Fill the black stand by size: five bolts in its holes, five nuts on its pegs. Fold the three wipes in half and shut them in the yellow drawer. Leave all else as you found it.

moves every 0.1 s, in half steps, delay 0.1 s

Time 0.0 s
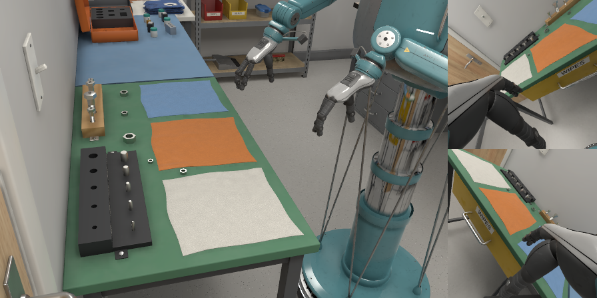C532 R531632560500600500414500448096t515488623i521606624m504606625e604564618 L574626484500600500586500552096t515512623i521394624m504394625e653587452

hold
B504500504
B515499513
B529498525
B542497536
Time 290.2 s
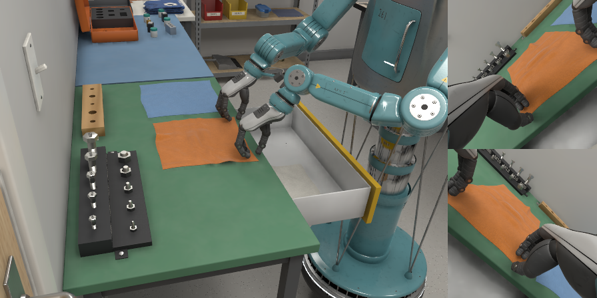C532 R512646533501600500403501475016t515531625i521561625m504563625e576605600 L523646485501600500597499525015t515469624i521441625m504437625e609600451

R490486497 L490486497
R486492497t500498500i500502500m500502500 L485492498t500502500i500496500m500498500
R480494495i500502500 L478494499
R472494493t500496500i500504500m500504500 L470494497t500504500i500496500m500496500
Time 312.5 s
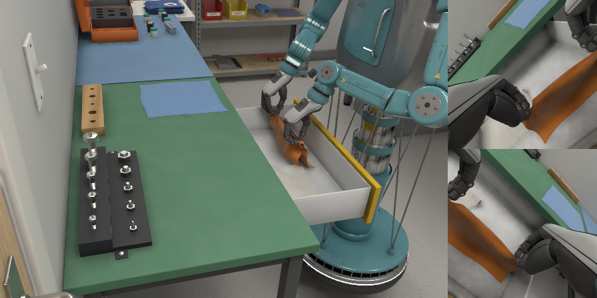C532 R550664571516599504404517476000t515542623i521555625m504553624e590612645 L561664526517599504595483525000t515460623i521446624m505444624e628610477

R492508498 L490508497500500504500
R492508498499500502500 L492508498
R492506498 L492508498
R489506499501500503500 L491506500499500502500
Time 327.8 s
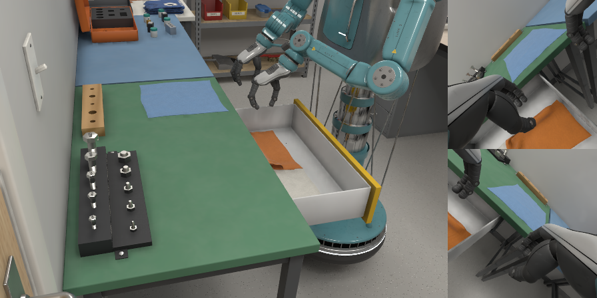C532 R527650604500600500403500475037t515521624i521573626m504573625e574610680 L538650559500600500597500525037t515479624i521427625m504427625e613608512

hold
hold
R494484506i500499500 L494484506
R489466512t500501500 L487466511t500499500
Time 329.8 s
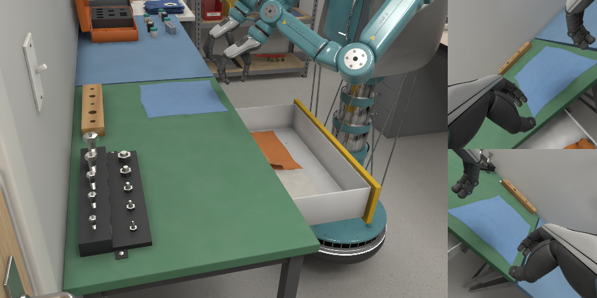C532 R502629603500600500403500475036t516522624i521572626m504573625e557602672 L513629558500600500597500525036t515478624i521428625m504427625e591600518

R473502494e484488491 L473500494
R464502491e480486487 L463502493
R459502491e479486484 L459504491
R456504489 L455504491
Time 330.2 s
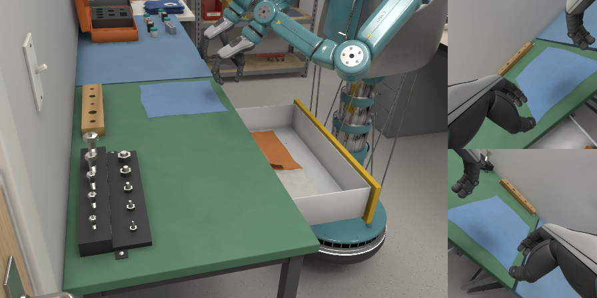C532 R495629602500600501403500475036t516522624i521572626m504573625e554599670 L507629556500600500597500525036t515478624i521428625m504427625e588598520

R452506487 L453506490
R451510489 L451510489
R451512489 L451512489
R451512489 L450512490
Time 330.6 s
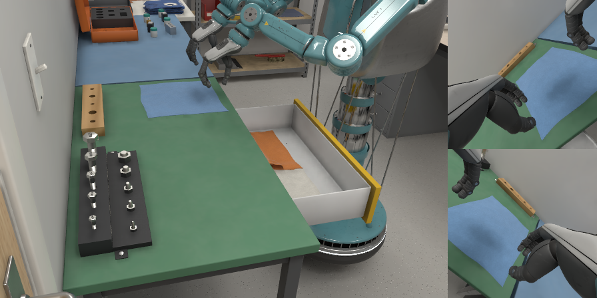C532 R485631600500600500403500475036t516522624i521572626m504573625e550596665 L497631554501600500597499525036t515478624i521428625m504427625e582594523

R452514487 L450514490
R452518487 L453518490
R454518488 L454518488
R455522491 L454522488
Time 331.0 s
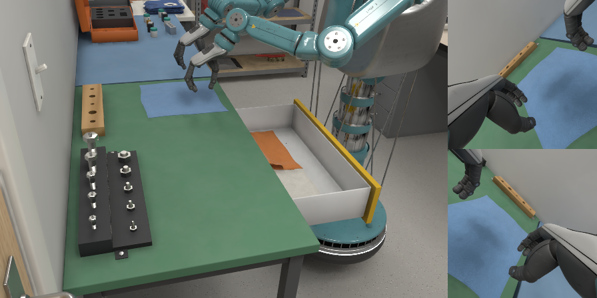C532 R474635597500600500403500475036t516522624i521572626m504573625e546593658 L485635552501600500597499525036t515478624i521428625m504427625e577590528

R456526489 L456526489
R460532489 L459532491
R466534490 L465536492
R476536493 L476536493
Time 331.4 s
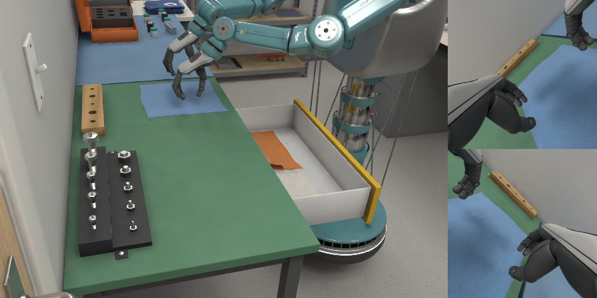C532 R467641595500600500403500475036t516522624i521572626m504573625e544589651 L478641550501600500597499525036t515478624i521428625m504427625e571585535

R484534496 L484534496e485480519
R491532500 L492532498e488482514
R494528499 L494526499e490484513
R497518501 L498518499e495492509
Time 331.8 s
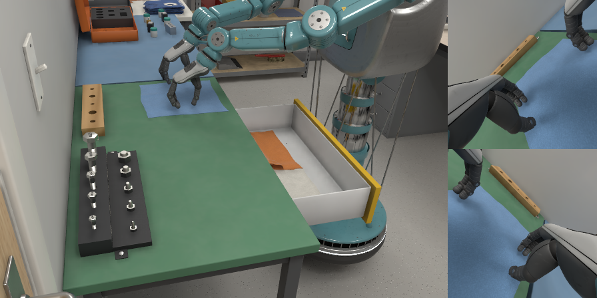C532 R464648594500600500403500475036t516522624i521572626m504573625e544587646 L476648549500600500597500525036t515478624i521428625m504427625e568581539

Le498498503
hold
hold
hold
R500502500 L500502500
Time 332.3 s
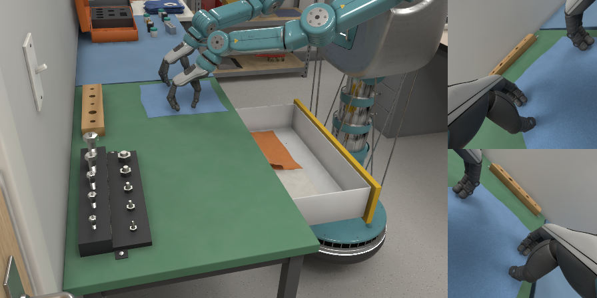C532 R464649594500600500403500475036t516522624i521572626m504573625e544587646 L476649549500600500597500525036t515478624i521428625m504427625e568581539

R500504500 L500504500
R501506498 L500506500
R500506500 L500508500
R500508500 L500508500
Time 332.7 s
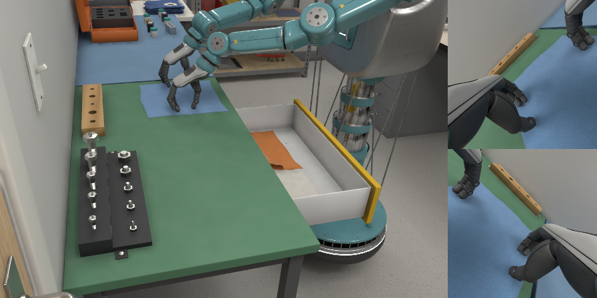C532 R464649594500600500403500475036t515522624i521572626m504572625e544587645 L476649549500600500597500525036t515479624i521428625m504427625e567580540

L500510500m500501500
R500510500 Li500499500
hold
Rm501500500
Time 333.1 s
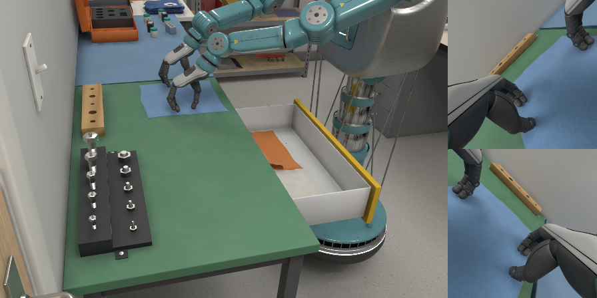C532 R464649594500600500403500475036t515521624i521572625m504572625e544587645 L475649550500600500597500525036t515479624i521429625m504428625e567580541

Ri500500499 Lm499500501
R500508500
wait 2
Rt500503500i500499501m500497500 Lt501497500i500501500m500503500
Rt500508500i500494501m500492500 Lt501492500i500507500m501508500
R500510500t500512500i500490500m500489500 Lt501488500i500511500m501511500
Rt501505499i500498499m500499499 Lt501495499i500501499m501502499
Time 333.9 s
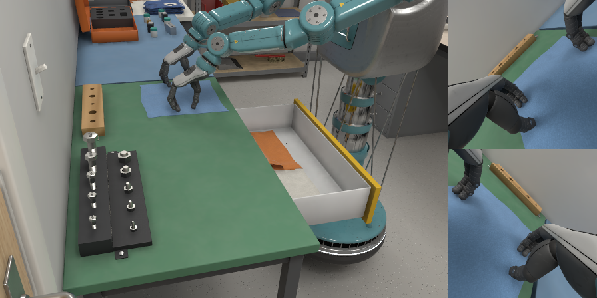C532 R464649594500600500403500475028t514522625i521566625m505564625e544587645 L475649549499600500597501525023t515472625i521436625m504432626e567580541

Rt502515497i500493498m500497499 L503510499t501488497i500505498m500506498
R498510503t503523494i500490497m500495498 Lt501484495i500509497m500509497
R499508502t503524494i500488497 Lt501483495i499511498
L503508499
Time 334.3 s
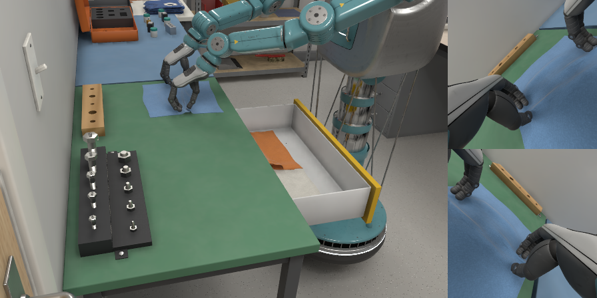C532 R464650594500600500403500475002t516541621i521557623m505560623e544587645 L475650550500600500597500525003t516458620i521443623m504439623e567580541

R499504502m500497499 L504508497i500504499m500504499
Ri499496499 L504508497t501495499m500503500
Rt500506498m500497500 Li500504499
Rt500507498i499495499 Lt500495499i500505499m500503500
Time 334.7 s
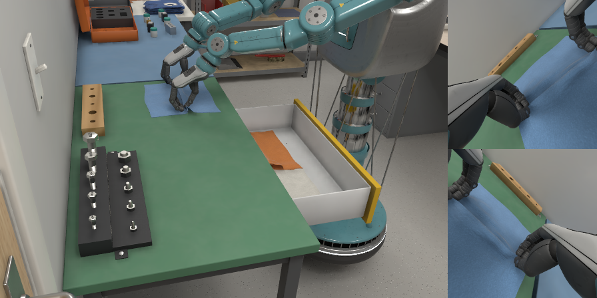C532 R464650594500600500403500475001t516542621i521557623m505559623e544587645 L475650550499600500597501525000t517457620i521443623m504441623e567580541

Ri500494499m500497500
Rt501506499 Lt500497500
Rt500504499i500496499 Lt500499500i500504499m500502500
Rt500502500i500497500m500499500 Lt499501501i500502500
Rt500501500i500498500 Lt499502501
Rt499499501i500499500 Lt499504502i500500501m500500501
Rt499498501 Lt499505502
Rt500502499i500497499m500498500 L504508497t499500500i500502499m500501500
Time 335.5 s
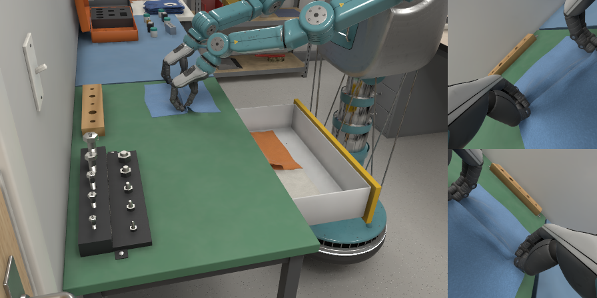C532 R464650594499600500403499475002t516540623i521557624m505557624e544587645 L475650550499600500597501525002t516460623i521444624m504443624e567580541

Rt501507497i500495498m500497499 Lt500494498i499505498m500503499
L504506497t501492498
hold
Ri499495499
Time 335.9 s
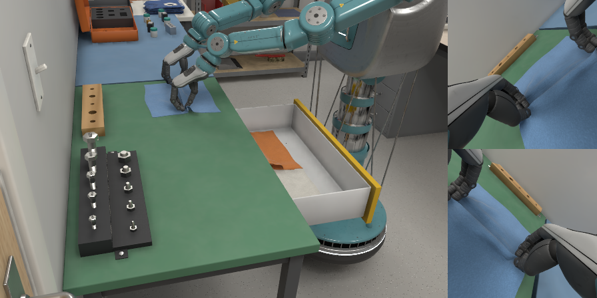C532 R464650594499600500403500475001t516541622i521556624m505556624e544587645 L475650550499600500597500525000t516459623i521444624m504445624e567580541

Li500506498
Li500507498m500502499
R501504503
Rt501507498i500495498 Lt501493497m500502500
hold
L503504499
R499500502 L503500499
R499496502 L501496498
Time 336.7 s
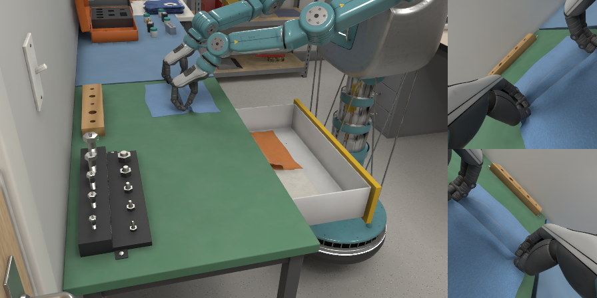C532 R464649594500600500403500475000t516541622i521556624m505556624e544587645 L475649550500600500597500525000t516458622i521444624m504446624e567580540

R500490500 L501492498
R500486500 L501488498e501496482
R500484500t501507498m500498500 L500484500
R500482500 L500482500
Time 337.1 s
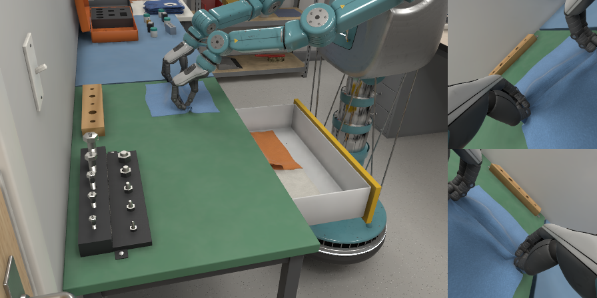C532 R464647594500600500403500475000t516541622i521556624m505555624e544587646 L476648549500600500597500525000t516458622i521445624m504447624e568580537

R500484500 L500482500
R500484500t501507497i499494498 L500484500
R500482500m500498499 L498484499
R500484500 L500486500
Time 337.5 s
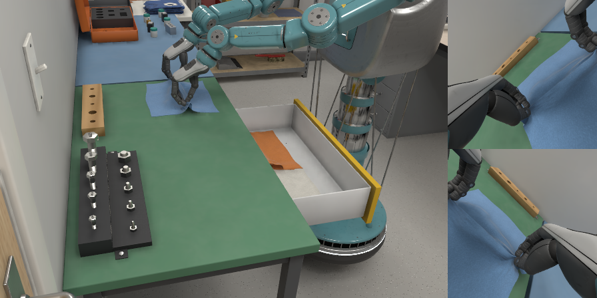C532 R464643594500600500403500475000t515541622i521556624m505555624e543587648 L476644549500600500597500525000t516458622i521445624m504447624e568580535

Rt501508498 L500492500
R500498500
L500500500
Rt501508497i500493498
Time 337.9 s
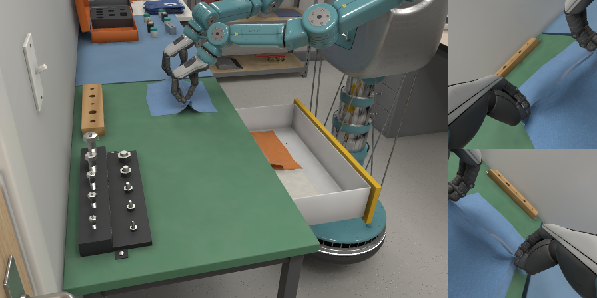C532 R464642594500600500403500475000t515542623i521556625m504554624e543587648 L476643549500600500597500525000t516458622i521445624m504447624e568580534

Rm500498500
R500498500t501508497 L500498500
R500494500i500492497 L500492500
R500488500t501509497 L500486500
R500482500m500498499 L501484498
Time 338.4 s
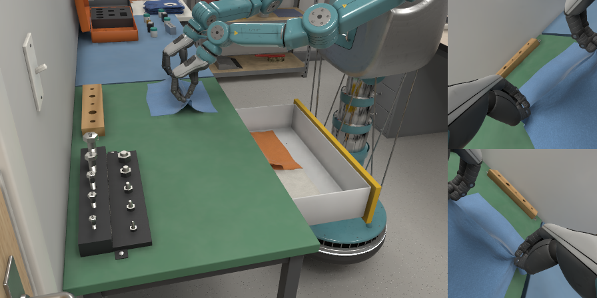C532 R464641594500600500403500475000t516541623i522556625m504554624e543587648 L476641549500600500597500525000t516458622i521445624m504447624e568580534

R500480500 L501482498
R500478500501502498500 L501478498
R500476500 L499476502
R500474500 L500474500
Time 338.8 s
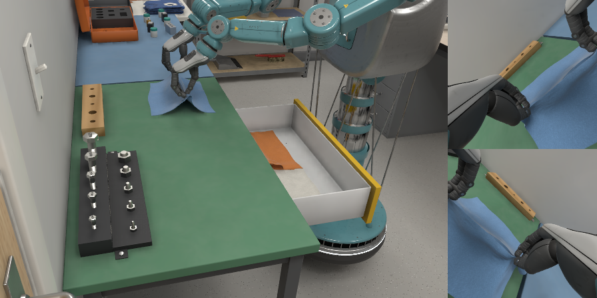C532 R464636594500600501403500476000t516541623i522556625m504554624e542586649 L476637549500600500597500525000t516458622i521445624m504447624e568579531

R501474503 L503474499501500498500
R499472502 L503472499
R500472500 L502472501
R500472500 L500472500
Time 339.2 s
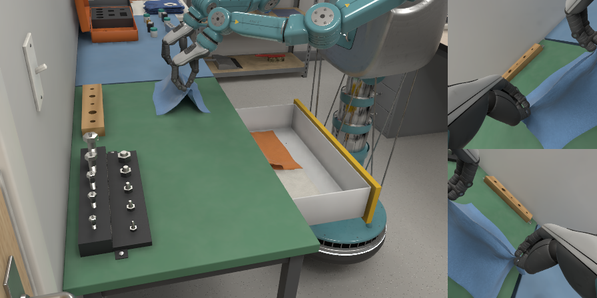C532 R464631595500600501403500476000t516541623i522556625m504554624e541585650 L476631549501600500597499525000t516458622i521445624m504447624e568578529

R502472501 L500472500
R502472501 L503470499
R504472500 L504470500
R504472500 L504474500
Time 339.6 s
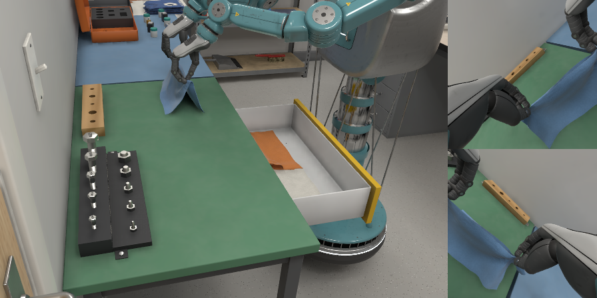C532 R465625595500600501403500476000t516541623i522556625m504554624e541584651 L477625549501600500597499525000t516458622i521445624m504447624e568577527

R503472502 L502474501
R503476502 L503474502
R503478502 L504476500
R503478502 L504478500
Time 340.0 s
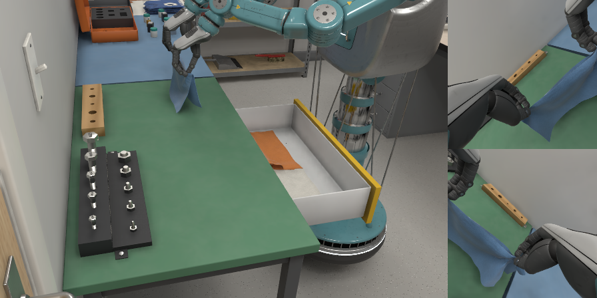C532 R466619595500600501403500476000t516541623i522556625m504554624e540583652 L477619550501600500597499525000t516458622i521445624m504447624e568576526

R504478500 L504480500
R504484500 L503484502
R503488499 L502488501
R500492500 L502492501
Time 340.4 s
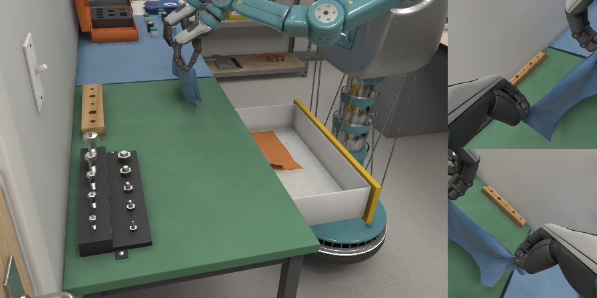C532 R466616595500600501403500476000t516541623i522556625m504554624e539583652 L478616550501600500597499525000t516458622i521445624m504447624e568575525

hold
hold
hold
hold
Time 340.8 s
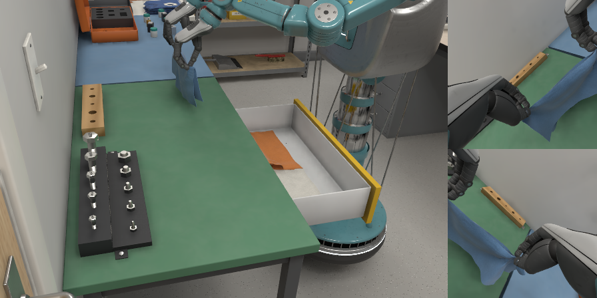C532 R466615595500600501403501476000t516541623i522556625m504554624e539582652 L478616550501600500597499525000t516458622i521445624m504447624e568575524

hold
hold
hold
hold
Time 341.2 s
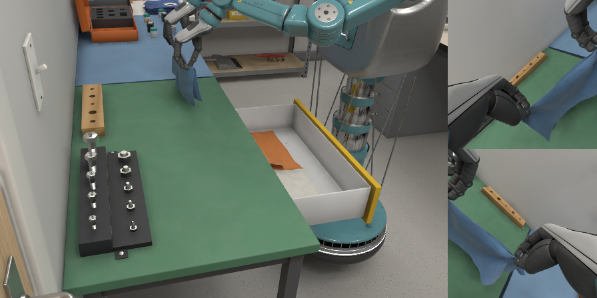C532 R466615595500600501403501476000t516541623i522556625m504554624e539582652 L478616550501600500597499525000t516458622i521445624m504447624e568575524

hold
hold
hold
hold
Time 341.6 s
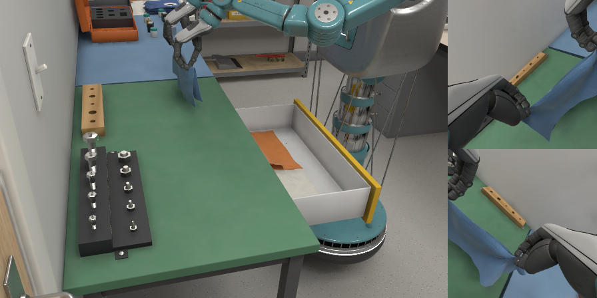C532 R466615595500600501403501476000t516541623i522556625m504554624e539582652 L478616550501600500597499525000t516458622i521445624m504447624e568575524

hold
hold
hold
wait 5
R508500498 L506500497
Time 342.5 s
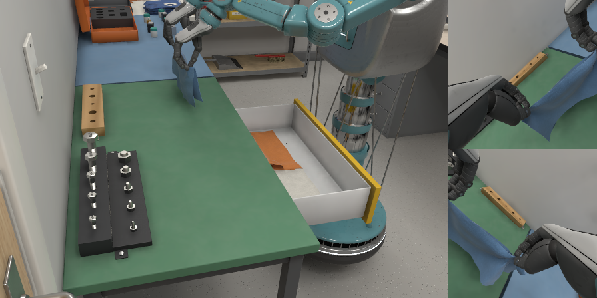C532 R466615595500600501403501476000t516541623i522556625m504554624e539582652 L478616550501600500597499525000t516458622i521445624m504447624e568575524

R515500494 L515500494e509502480
R521500491 L519500490
R521500491 L522500489
R524502490 L524500490
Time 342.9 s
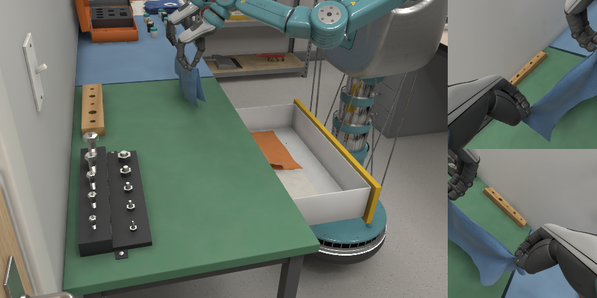C532 R470615593500600501403500476000t516541623i522556625m504554624e540584653 L482616548500600500597499525000t516458622i521445624m504447624e570576520

R524500490498500499500 L524500490
R526500490e503506506 L525500489
R526500490 L527500488
R527500488 L528500486
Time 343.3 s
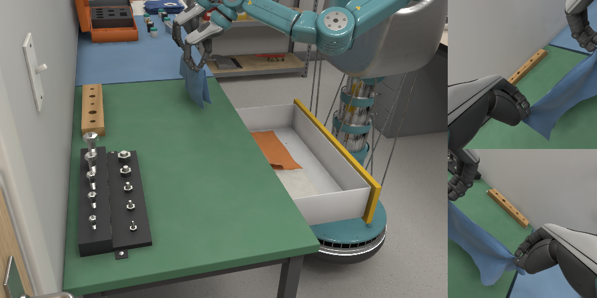C532 R476616591501600500403500476000t516541623i522556625m504554624e542586654 L488616546500600500597500525000t516458622i521445624m504447624e573578515

R530500487 L528500486
R530500487 L528500486
R530500487 L530500487
R531500485 L533502486
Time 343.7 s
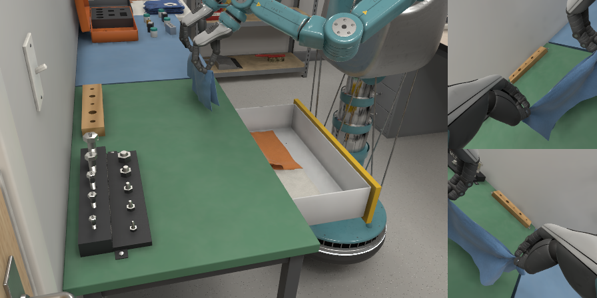C532 R482615588501600500403500476000t516541623i522556625m504554624e543589654 L494616543500600500597500525000t516458622i521445624m504447624e578581510

R534500485 L534500485
R536500486 L534500485
R536500486 L534500485
R534500485 L536500486
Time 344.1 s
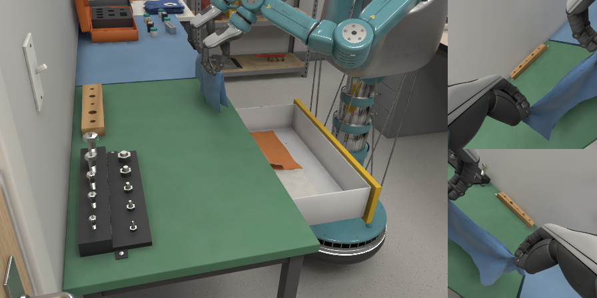C532 R490615585501600500403500476000t516541623i522556625m504554624e546591653 L501616540500600500597500525000t516458622i521445624m504447624e583583505

R536500486 L537500484
R537500484 L537500484
R538500482 L537502484
R538500482 L538500482
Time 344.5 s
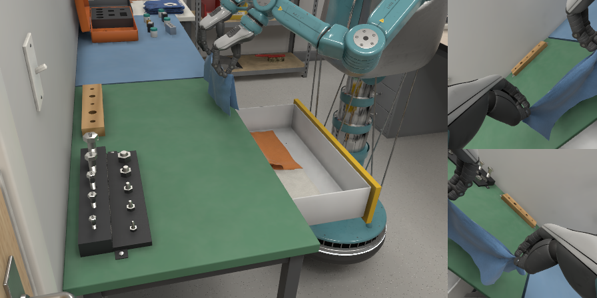C532 R497615582501600500403500476000t516541623i522556625m504554624e548593651 L509616536500600500597500525000t516458622i521445624m504447624e589584500

R539500483 L539500483
R539502483 L540500481
R539504480501500498500 L539504480e533496470
R540504479 L540506479
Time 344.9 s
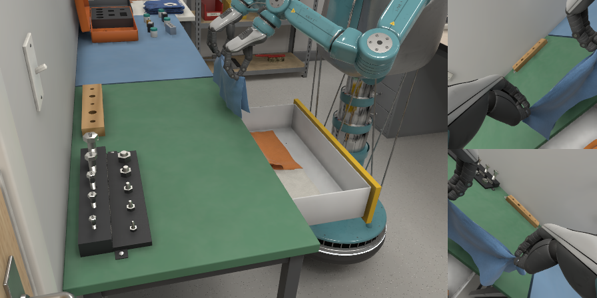C532 R506616578501600500403501476000t516542623i522556625m504554624e550595648 L517616532500600500597500525000t516458622i521445624m504447624e596584494

R540508479 L540508479
R540508479501500498500 L540508479499500497500
R540508479 L540508479500500496500
R540510479501500498500 L541510477
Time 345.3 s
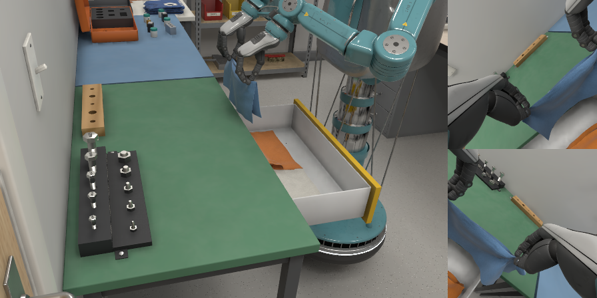C532 R513617574502600500403502476000t516542623i522556625m504554624e553597645 L524617528502600500597498525000t516458622i521445624m504447624e603583489

R541512480501500498500 L541512477
R541514480502500497500 L540514481501500498500
R538514482e510504490 L539514483502500497500
R538514485499500497500e502500497 L538514485500500496500
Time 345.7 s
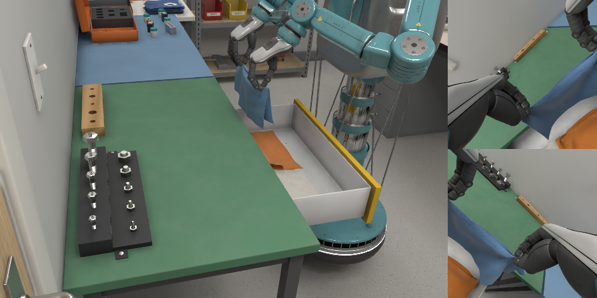C532 R522620569503600501403504476000t516542623i522556625m504554624e557599642 L534620524503600501597496525000t516458622i521445624m504447624e612582484

R536514488499500497500e496498500 L536514486500500496500
R537514491502500497500e501500498 L535514490
R535514495502500497500 L536514493502500497500
R536516497500500496500 L536516497502500497500
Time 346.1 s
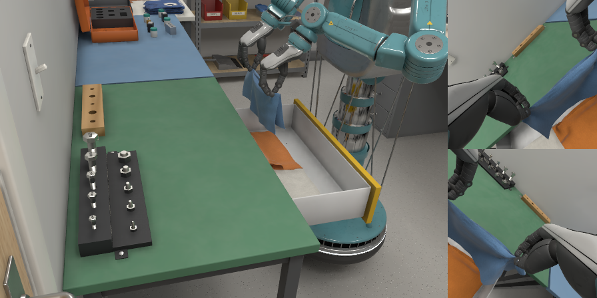C532 R530623568506600502403506476000t516542623i522556625m504554624e557599641 L542623522506600502597494525000t516458622i521445624m504447624e619580481

R535518499500500496500e505506503 L537518500500500496500
R535518499501500494500e496500507 L534518501501500494500
R533518502501500494500e499502506 L534520501501500494500
R534520505501500494500 L535522503501500494500
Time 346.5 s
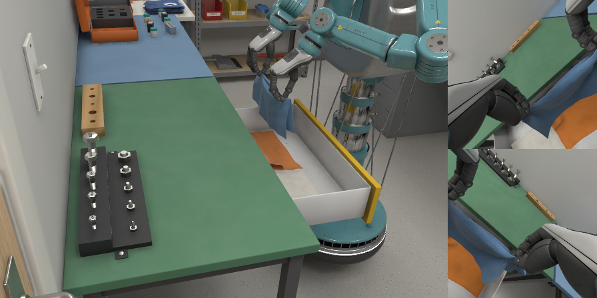C532 R537627568509600502403510476000t516542623i522556625m504554624e558600642 L549628522510600502596490525000t516458622i521445624m504447624e624579479

R536522506503500495500 L536522506501500494500
R534522505503500495500 L534522505501500494500
R534524505501500494500 L531522506501500494500
R531522506501500494500 L531522506503500495500
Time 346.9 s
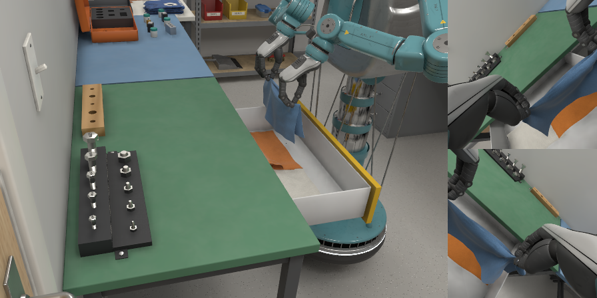C532 R544631569513599503404513476000t516541623i522556625m504554624e561603643 L555632523513599503596486525000t516458622i521445624m504447624e628579479

R528522507501500494500 L531522506502500497500
R527520506 L529522505500500496500
R527522506502500497500 L527520506500500496500
R525520505 L525520505
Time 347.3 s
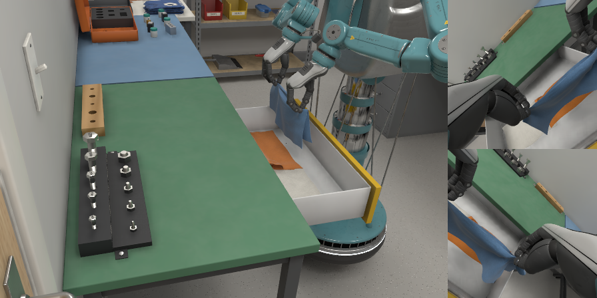C532 R550636570516599504404516476000t516541623i522556625m504554624e565606644 L561636525516599504595484525000t516458622i521445624m504447624e631579479

R525520505502500497500 L522520506502500497500
R522520506 L522520506
R519520506499500497500 L522520506
R519518506 L520518505501500498500
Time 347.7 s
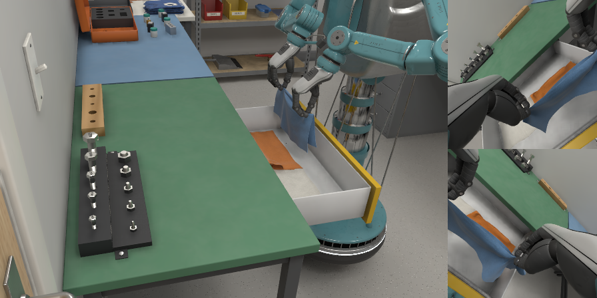C532 R554640571518598505405518477000t516541623i522556625m504554624e568608646 L566640526518598505595482524000t516458622i521445624m504447624e634579479

R520518505501500498500 L519518504499500497500
R518518505501500498500 L516518504499500497500
R516518504 L516518504501500498500
R513514505501500498500 L516516504501500498500
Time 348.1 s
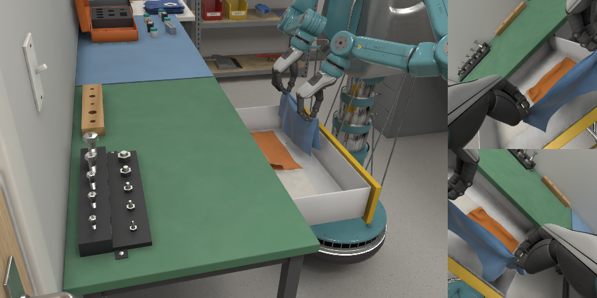C532 R558644572519598505405519477000t516541623i522556625m504554624e570609647 L570644527519598505595480525000t516458622i521445624m504447624e636579479

R513514505 L513514505
L508508502
hold
R500500500
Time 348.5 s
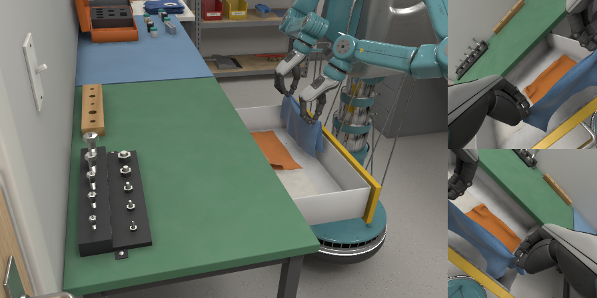C532 R560645573519598505405520477000t516541623i522556625m504554624e571610648 L572646527520598505595480524000t516458622i521445624m504447624e637580479

hold
hold
hold
hold
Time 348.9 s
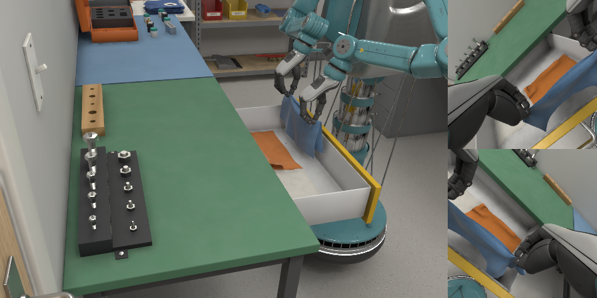C532 R560646573519598505405520477000t516541623i522556625m504554624e571610648 L572646527520598505595480524000t516458622i521445624m504447624e637580479

hold
hold
hold
hold
